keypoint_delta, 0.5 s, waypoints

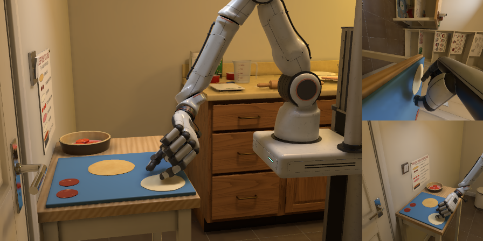R -67 413 1121, -69 57 -43, 53 1 -84, 32, tips 21 29 176, 22 104 178, 9 61 105, -14 58 93, -31 56 84. Base. Camera 451, 0 23 97, 100 1 0

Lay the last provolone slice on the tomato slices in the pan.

R500515498501499498495498505t500502500i500498500m500499499r500500500l500500500 B500500500
